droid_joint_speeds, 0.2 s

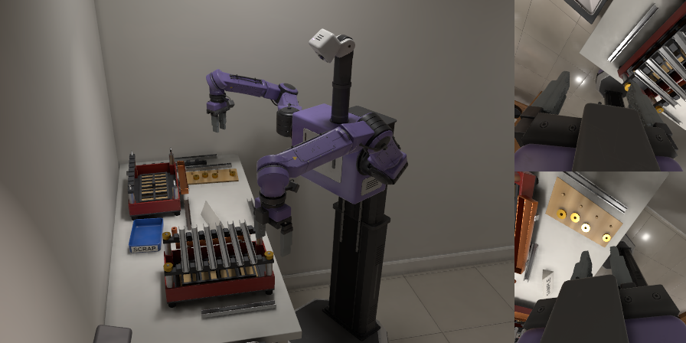R joints 91 134 111 123 -25 -140 122, 198 -550 1108, 0 0 -100, -97 -22 0, 32. L joints 141 18 17 63 5 -98 37, 603 298 1162, 0 0 -100, 0 -100 0, 94. Torso joints 782. Base. Camera 1342 1189 1975, -54 -70 -46, -79 62 -1

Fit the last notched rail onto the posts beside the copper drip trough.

[0.01, 0.01, -0.01, 0.01, -0.01, 0.01, 0.00, 0.66, 0.04, 0.02, -0.01, 0.05, -0.02, 0.02, -0.01, 0.00, 0.000, 0.040, 0.000, -0.14]
